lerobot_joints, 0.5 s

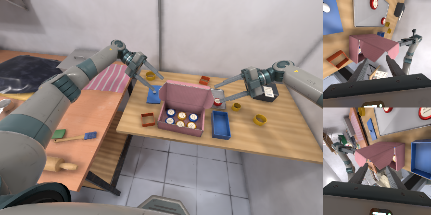R joints 70 44 -79 69 -40 76 29, 654 -181 219, -20 86 -47, -40 -51 -76, 68. L joints 64 31 -60 57 -55 91 30, 675 134 219, -31 -83 -47, 33 -56 76, 68. Torso joints 850. Base. Head 10 51. Camera 133 13 709, 61 11 -78, 17 -98 0
{"right_j1.pos": 69.9, "right_j2.pos": 43.8, "right_j3.pos": -78.7, "right_j4.pos": 69.2, "right_j5.pos": -39.9, "right_j6.pos": 75.9, "right_j7.pos": 28.7, "right_grip.pos": 53, "left_j1.pos": 64.3, "left_j2.pos": 30.7, "left_j3.pos": -59.6, "left_j4.pos": 56.5, "left_j5.pos": -55.3, "left_j6.pos": 91.2, "left_j7.pos": 30.2, "left_grip.pos": 53, "t1.pos": 850.2, "forward.pos": 0.0, "left.pos": 0.0, "turn_left.pos": 0.0, "pan.pos": 10.0, "tilt.pos": 51.1}

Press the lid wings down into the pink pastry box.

{"right_j1.pos": 68.7, "right_j2.pos": 41.0, "right_j3.pos": -78.1, "right_j4.pos": 62.7, "right_j5.pos": -34.6, "right_j6.pos": 79.3, "right_j7.pos": 32.8, "right_grip.pos": 53, "left_j1.pos": 64.5, "left_j2.pos": 27.6, "left_j3.pos": -59.4, "left_j4.pos": 48.9, "left_j5.pos": -51.5, "left_j6.pos": 93.9, "left_j7.pos": 34.7, "left_grip.pos": 53, "t1.pos": 850.2, "forward.pos": 0.0, "left.pos": 0.0, "turn_left.pos": 0.0, "pan.pos": 10.0, "tilt.pos": 51.1}
